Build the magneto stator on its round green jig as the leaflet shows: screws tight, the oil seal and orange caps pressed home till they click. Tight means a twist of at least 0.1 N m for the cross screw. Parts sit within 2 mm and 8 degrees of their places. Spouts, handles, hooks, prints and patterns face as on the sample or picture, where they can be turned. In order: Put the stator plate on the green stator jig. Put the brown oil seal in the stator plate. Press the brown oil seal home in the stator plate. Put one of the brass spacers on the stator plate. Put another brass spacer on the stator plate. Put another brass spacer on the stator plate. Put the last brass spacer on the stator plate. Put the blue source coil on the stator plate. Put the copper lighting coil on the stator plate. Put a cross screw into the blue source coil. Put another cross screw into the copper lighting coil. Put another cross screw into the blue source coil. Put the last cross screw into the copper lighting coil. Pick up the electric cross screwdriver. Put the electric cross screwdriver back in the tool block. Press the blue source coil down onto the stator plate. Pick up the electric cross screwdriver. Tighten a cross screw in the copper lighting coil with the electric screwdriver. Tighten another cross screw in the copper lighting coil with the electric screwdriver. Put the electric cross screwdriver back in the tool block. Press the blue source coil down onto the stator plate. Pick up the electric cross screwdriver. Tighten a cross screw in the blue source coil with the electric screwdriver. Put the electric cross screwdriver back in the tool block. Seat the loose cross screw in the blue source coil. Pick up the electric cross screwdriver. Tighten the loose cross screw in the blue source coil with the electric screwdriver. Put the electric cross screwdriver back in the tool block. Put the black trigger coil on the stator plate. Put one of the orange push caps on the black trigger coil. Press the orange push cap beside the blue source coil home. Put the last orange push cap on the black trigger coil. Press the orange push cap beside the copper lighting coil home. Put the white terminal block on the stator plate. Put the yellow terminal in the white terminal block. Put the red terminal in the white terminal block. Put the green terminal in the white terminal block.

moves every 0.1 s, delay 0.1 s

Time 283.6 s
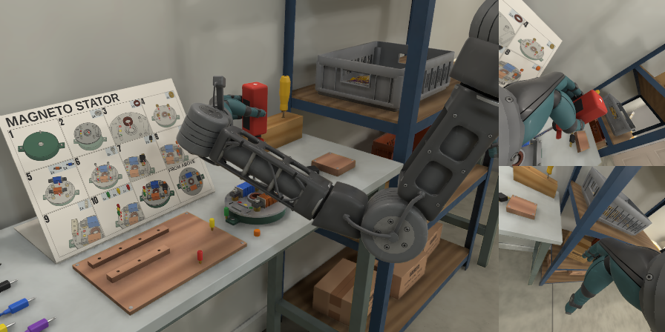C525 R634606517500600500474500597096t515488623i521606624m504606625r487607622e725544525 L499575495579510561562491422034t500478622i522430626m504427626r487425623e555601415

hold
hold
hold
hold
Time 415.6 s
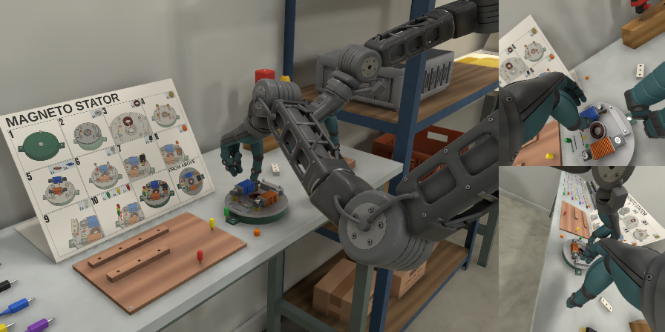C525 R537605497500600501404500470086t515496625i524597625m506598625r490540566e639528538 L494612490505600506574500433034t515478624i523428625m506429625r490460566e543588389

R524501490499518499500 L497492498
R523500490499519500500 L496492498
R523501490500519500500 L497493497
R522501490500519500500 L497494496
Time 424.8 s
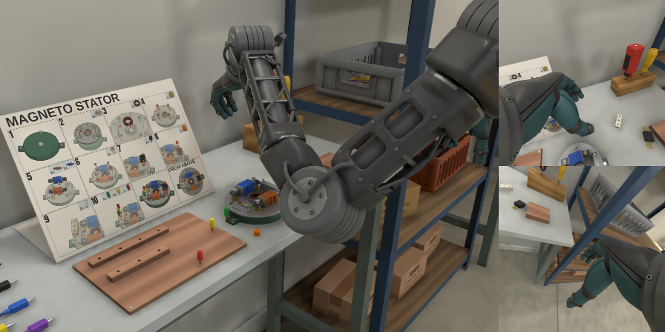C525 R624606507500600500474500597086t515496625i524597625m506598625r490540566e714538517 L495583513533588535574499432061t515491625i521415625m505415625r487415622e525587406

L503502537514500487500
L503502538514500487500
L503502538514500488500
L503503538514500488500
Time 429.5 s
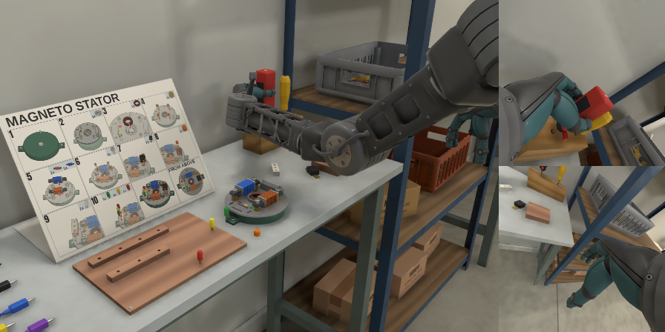C525 R624606507500600500474500597086t515496625i524597625m506598625r490540566e714538517 L507591578569510572572498431037t515480624i521429625m504428625r487428622e547582455

Lt505455481i499526491m501516495
L500500500500500500500
hold
Lr500507498
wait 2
L500498500
L500497500
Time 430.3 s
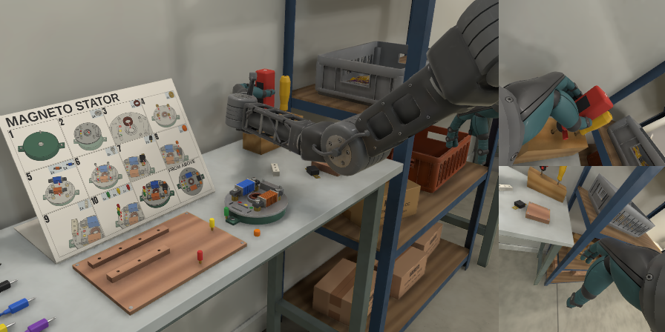C525 R624606507500600500474500597086t515496625i524597625m506598625r490540566e714538517 L507591578569510572572498431035t515479624i520429625m504428625r487428622e547582455

L500493500
L500490500
L500487500
L499484500
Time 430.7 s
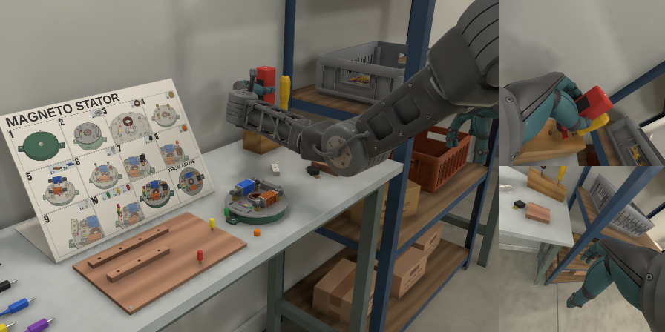C525 R624606507500600500474500597086t515496625i524597625m506598625r490540566e714538517 L507587578569510572572498431035t515479624i520429625m504428625r487428622e547583455

L499481501
L499480501
L500480500
L500481500
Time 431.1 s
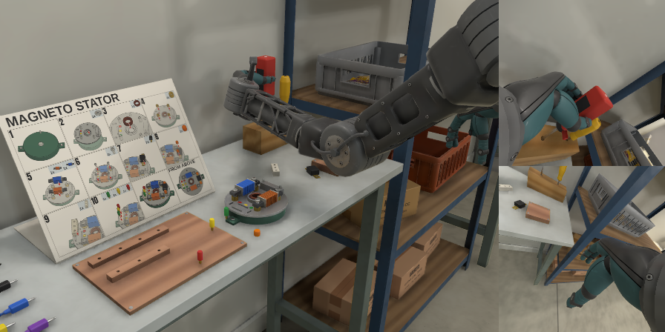C525 R624606507500600500474500597086t515496625i524597625m506598625r490540566e714538517 L507580578569510572572498431035t515479624i520429625m504428625r487428621e546582454

L500483500
L500485500
L500488500
L500491500
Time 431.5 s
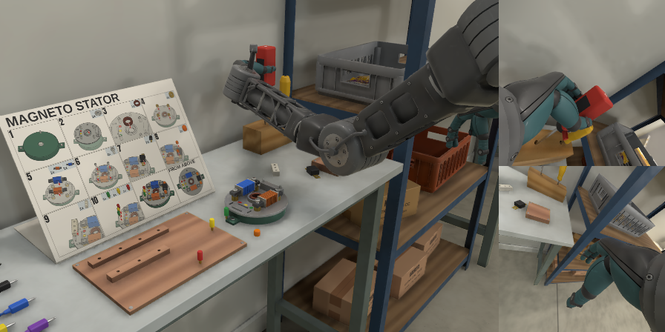C525 R624606507500600500474500597086t515496625i524597625m506598625r490540566e714538517 L507573578569510572572498431035t516479624i520429625m504429625r487429621e545582454

L500495501
hold
hold
hold
L500488497
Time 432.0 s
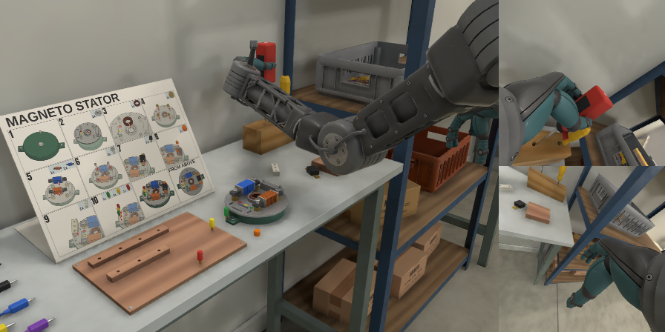C525 R624606507500600500474500597086t515496625i524597625m506598625r490540566e714538517 L507572578569510572572498431035t516479624i520429625m504429625r487429621e545582454

L500477492
L500478477t503455481
L501487462500502500500
L502495451500503500500
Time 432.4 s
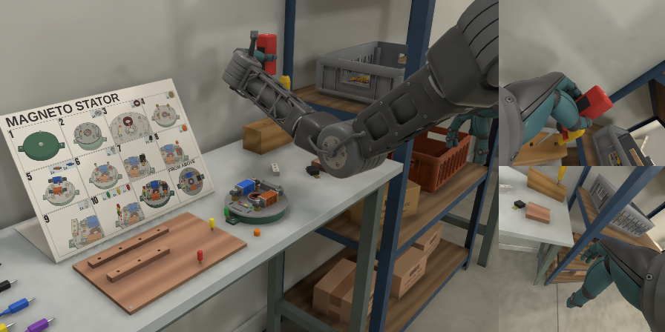C525 R624606507500600500474500597086t515496625i524597625m506598625r490540566e714538517 L507565571569510572572498431035t516479624i520429625m504429625r487429621e544587448

L502498448501503500500
L501499447501503500500
L502499447
L502499447500503500500
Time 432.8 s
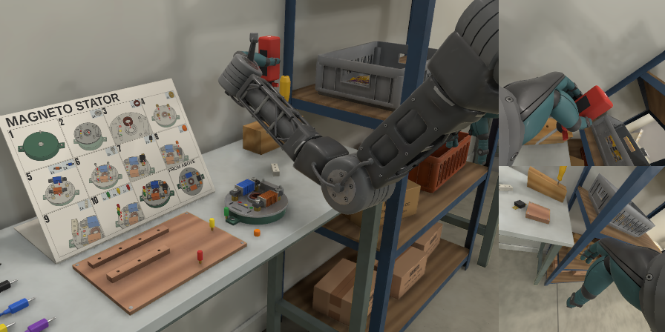C525 R624606507500600500474500597086t515496625i524597625m506598625r490540566e714538517 L508564549572510569570499428035t516479624i520429625m504429625r487429621e545596431

L502500448501503500500
L501500448501503500500
L501500447501503500500
L501499447500503500500
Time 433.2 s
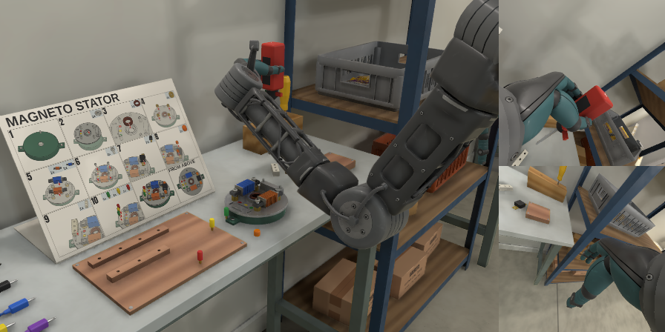C525 R624606507500600500474500597086t515496625i524597625m506598625r490540566e714538517 L510564527574510567567499426035t516479624i520429625m504429625r487429621e547601415

L501499447500503500500
L501499447501503500500
L501500448501503500500
L501504450500503500500e515503473
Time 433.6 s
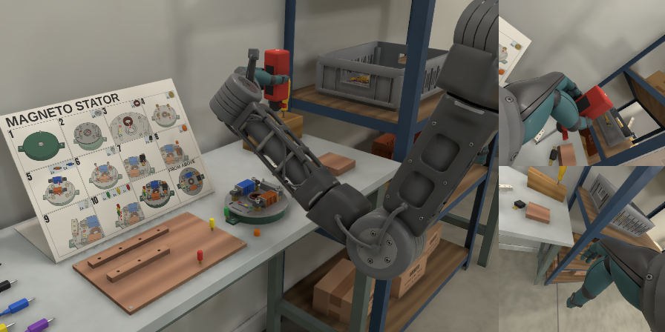C525 R624606507500600500474500597086t515496625i524597625m506598625r490540566e714538517 L511564504576510564564500424035t516479624i520429625m504429625r487429621e552603400

L501509454
L501518464501502500500
L500526476
L499528488t502456481e510500486
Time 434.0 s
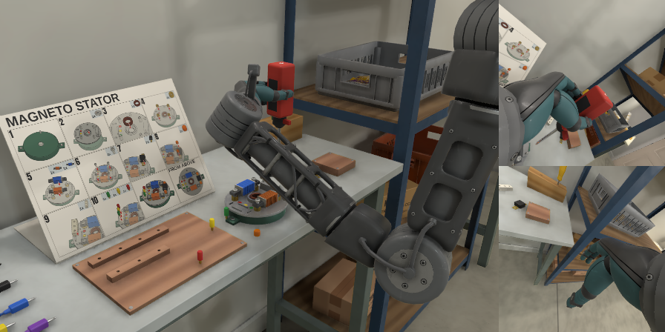C525 R624606507500600500474500597086t515496625i524597625m506598625r490540566e714538517 L512569486578511562562500422035t516479624i520429625m504429625r487429621e559604392

L500523495e503498483
L500514498500501500500e499498488
hold
hold
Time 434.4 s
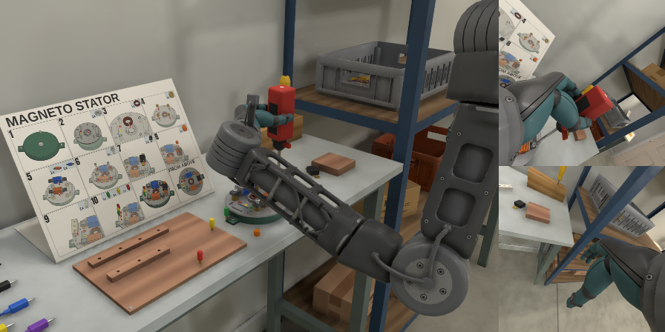C525 R624606507500600500474500597086t515496625i524597625m506598625r490540566e714539517 L512578484578510561562501421035t515479624i520429625m504429625r487428621e560603387

hold
hold
hold
L499499501
hold
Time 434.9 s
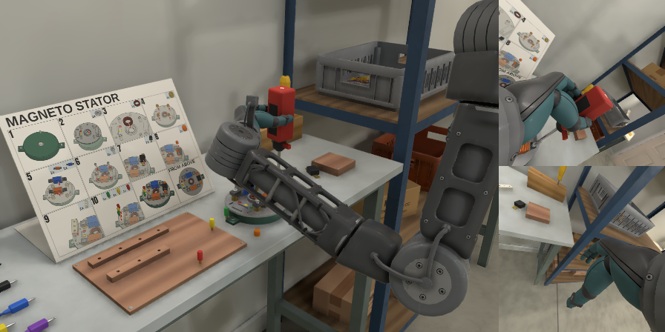C525 R624606507500600500474500597086t515496625i524597625m506598625r490540566e714538517 L512578484578510561562501421035t515479624i520429625m504429625r487428621e560603387

L499499500
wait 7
L500501501
L500502501501500499500
L500503500
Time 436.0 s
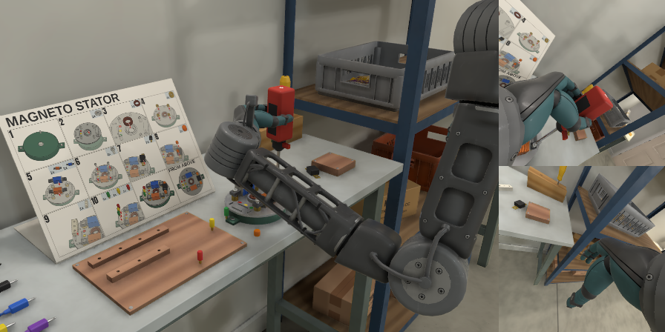C525 R624606507500600500474500597086t515496625i524597625m506598625r490540566e714538517 L511578484578510561562501421035t515479624i520429625m504429625r487428621e560603388

L500503500500500500500
L500504500
L500505500
L500506500
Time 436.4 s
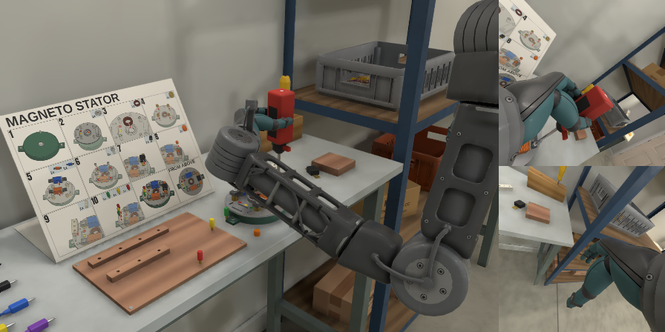C525 R624606507500600500474500597086t515496625i524597625m506598625r490540566e714538517 L511580484578510561562501421035t515479624i520429625m504429625r487428621e561603388

L500505500
hold
hold
hold
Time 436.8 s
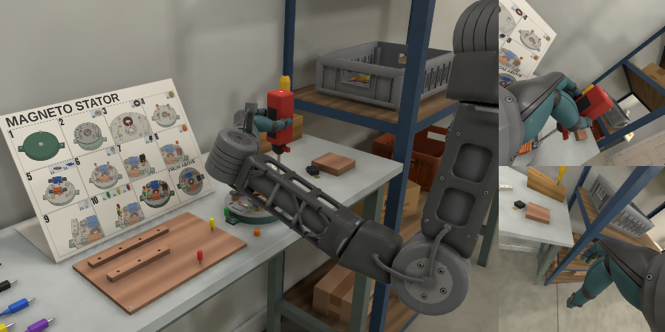C525 R624606507500600500474500597086t515496625i524597625m506598625r490540566e714538517 L511580485578509561562501421035t516479624i521429625m505429625r487429621e561603388

hold
hold
hold
hold
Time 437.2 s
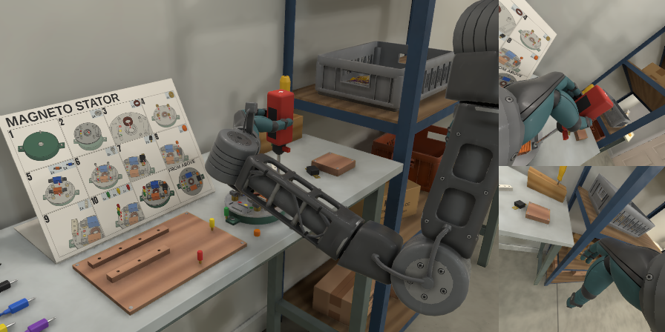C525 R624606507500600500474500597086t515496625i524597625m506598625r490540566e714539517 L511580485578509561562501421035t516479624i521429625m505429625r487429621e561604388

hold
hold
hold
hold
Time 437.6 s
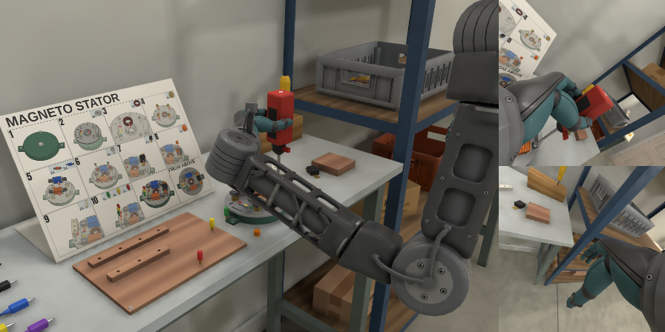C525 R624606507500600500474500597086t515496625i524597625m506598625r490540566e714539517 L511580485578510561562501421035t516479624i520429625m505429625r487429621e561604388

hold
hold
L500503499
L500504499t500456481r501506499
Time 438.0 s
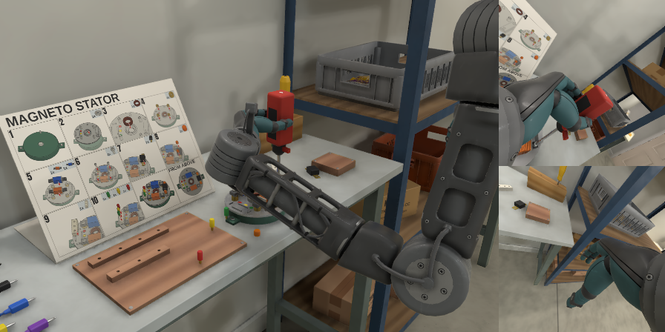C525 R624606507500600500474500597086t515496625i524597625m506598625r490540566e714538517 L511580485578510561562501421035t516479624i520429625m505429625r487429621e561604388

hold
hold
hold
hold
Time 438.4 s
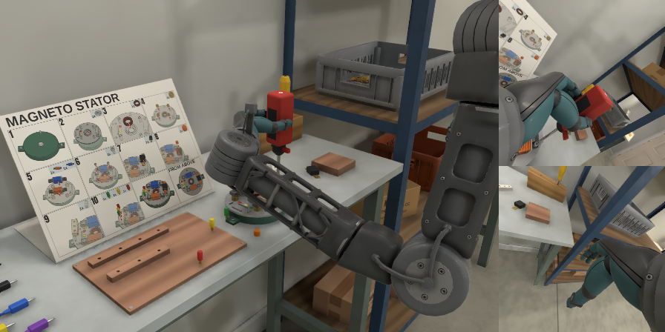C525 R624606507500600500474500597086t515496625i524597625m506598625r490540566e714538517 L511580485578509561562501421035t516479624i520429625m505429625r488428621e561604388

Le499498496
Le497497493
hold
L500504500
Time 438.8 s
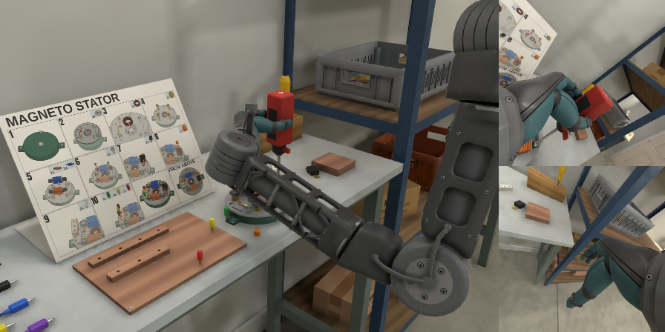C525 R624606507500600500474500597086t515496625i524597625m506598625r490540566e714538517 L511580484578510561562501421035t516479624i520429625m505429625r488428622e560603386

hold
hold
hold
hold
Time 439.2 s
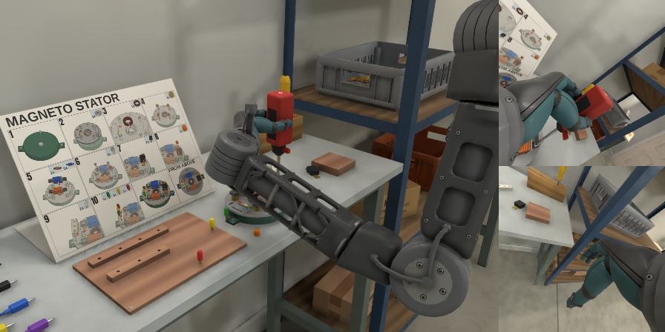C525 R624606507500600500474500597086t515496625i524597625m506598625r490540566e714538517 L511581485578509561562501421035t516479624i520429625m505429625r488429622e560603386

hold
hold
L501504499
hold
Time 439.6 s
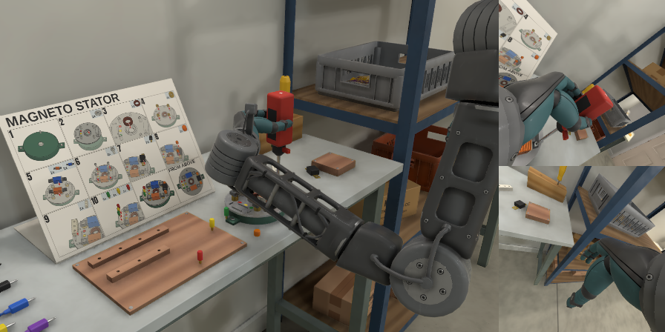C525 R624606507500600500474500597086t515496625i524597625m506598625r490540566e714538517 L511581485578510561562501421035t516479624i520429625m505429625r488429622e560603386

hold
hold
hold
L500504500
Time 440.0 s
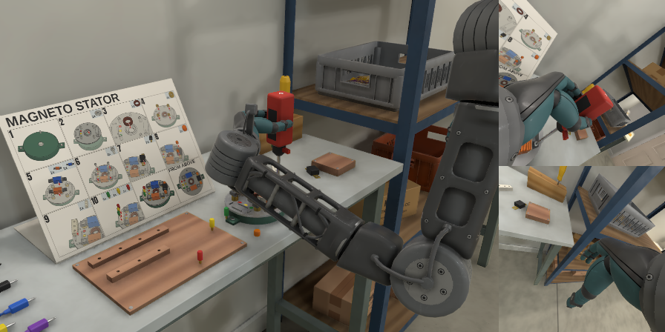C525 R624606507500600500474500597086t515496625i524597625m506598625r490540566e714538517 L511581485578510561562501421035t516479624i520429625m505429625r488428622e560603386

hold
hold
hold
hold
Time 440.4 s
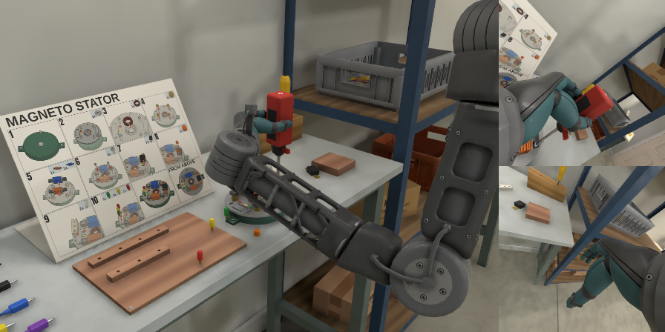C525 R624606507500600500474500597086t515496625i524597625m506598625r490540566e714538517 L511581485578509561562501421035t516479624i520429625m505429625r488429622e560603386

hold
hold
L501504499
hold
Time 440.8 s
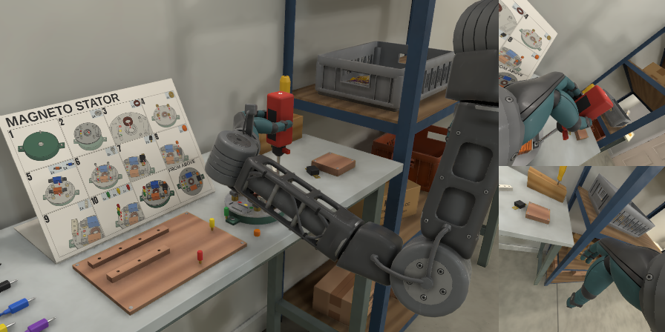C525 R624606507500600500474500597086t515496625i524597625m506598625r490540566e714538517 L511581485578510561562501421035t516479624i520429625m505429625r488429622e560603386

hold
hold
L500504500
hold
